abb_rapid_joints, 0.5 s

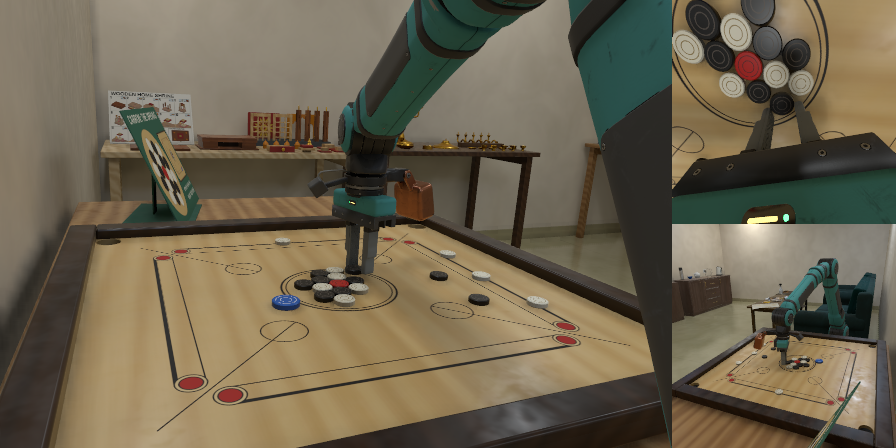R joints 8 26 89 0 65 65, 872 -114 24, 0 0 -100, 95 30 0, 30. Base. Camera 107 215 289, 91 -34 -23, -33 -94 5
MoveAbsJ [8.0,25.6,88.7,0.1,65.5,64.5], vmax, fine, tool0;
g_MoveTo 30.5;
Set_base [0.0,0.0,0.0];

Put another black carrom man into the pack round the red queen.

MoveAbsJ [7.8,25.8,89.5,0.2,64.6,65.1], vmax, fine, tool0;
g_MoveTo 45.5;
Set_base [-0.2,0.0,0.0];
